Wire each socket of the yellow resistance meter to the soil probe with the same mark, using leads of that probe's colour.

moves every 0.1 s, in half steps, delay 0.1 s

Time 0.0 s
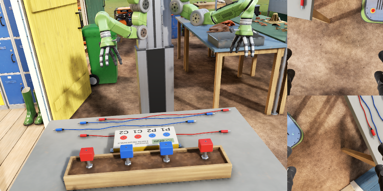C526 R447611580514593467460475412126t518426647i518574647m482574647r482426647e486582654 L629604577492599488478510597126t518574647i518426647m482426647r482574647e583562639

R498500501 L498498501
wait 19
Re498512497 Le500498500
hold
hold
hold
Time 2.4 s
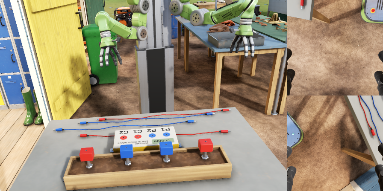C526 R447611580514593467460475412126t518426647i518574647m482574647r482426647e485584653 L629604577492599488478510597126t518574647i518426647m482426647r482574647e583562639

hold
hold
B505496498
B514489495
B524480492
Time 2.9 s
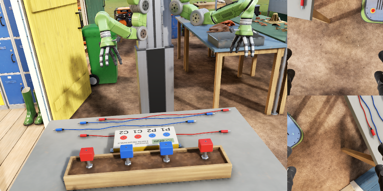C526 R446610580514593467460474412126t518426647i518574647m482574647r482426647e484584651 L628604576492599488479510597126t518574647i518426647m482426647r482574647e581562635

B533473489
B541467486
B546462483
B549459482
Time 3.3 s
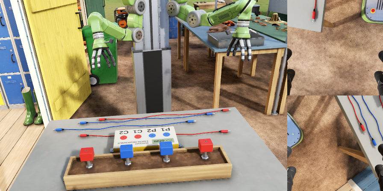C526 R433611565513593466457475413126t518426647i518574647m482574647r482426647e472584633 L615604555491599488482510598126t518574647i518426647m482426647r482574647e569562615

B550459483
B549460483
B545463484
B540467486
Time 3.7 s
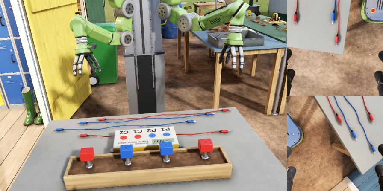C526 R414611545511593466453475416126t518426647i518574647m482574647r482426647e458584612 L595604525491599489487510599126t518574647i518426647m482426647r482574647e553562589

B533473488
B524480491
B514488495
hold
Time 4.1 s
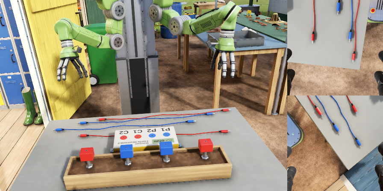C526 R401611534510593466450475417126t518426647i518574647m482574647r482426647e449584602 L581604508491599490491510599126t518574647i518426647m482426647r482574647e544562576

R507494510
hold
hold
hold
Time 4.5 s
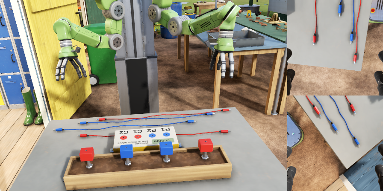C526 R403610535510593465450474417126t518426647i518574647m482574647r482426647e449584602 L582604510490599489491510599126t518574647i518426647m482426647r482574647e544562575

hold
hold
hold
hold
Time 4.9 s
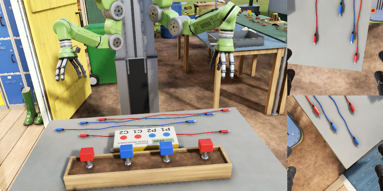C526 R402611534510593466450475417126t518426647i518574647m482574647r482426647e449584602 L581604508491599489491510599126t518574647i518426647m482426647r482574647e544562575

hold
R501500504 L501502504
R498512501e500514500 L500512500e500514500
R497530500e500530500 L497528500e500530500
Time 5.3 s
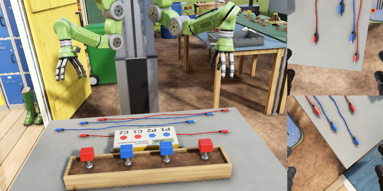C526 R402611535510593465450475417126t518426647i518574647m482574647r482426647e449585602 L582605509490599489491510599126t518574647i518426647m482426647r482574647e544563575

R499542498e500540500 L497540500e500540500
R500540500e500542500 L498540501e500540500
R500530503e500536500 L500530503e500532500
R500514503 L500514503e500518500
